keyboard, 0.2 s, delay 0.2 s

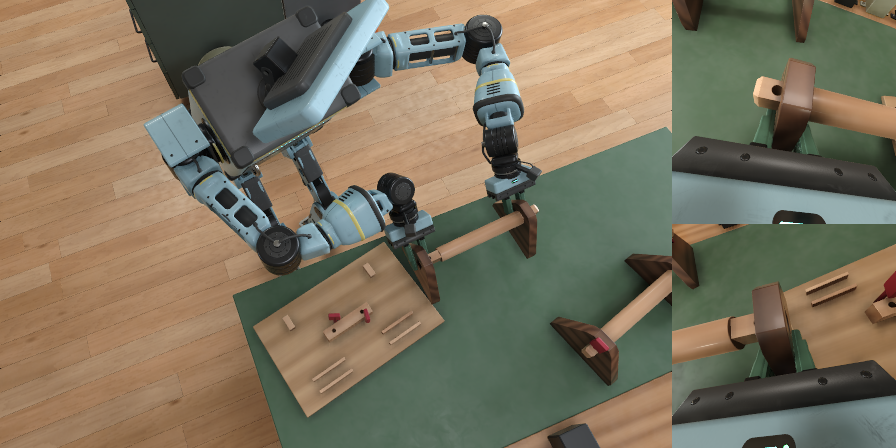R 165 1231 436, 31 71 -64, -91 3 -41, 23. L 420 1221 554, 29 71 -64, -91 -1 -42, 23. Base. Camera 1331, -3 91 40, 100 4 0

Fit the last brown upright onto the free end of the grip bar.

R> d8 w3 j1 x23 L> a1 f4 l1 x23
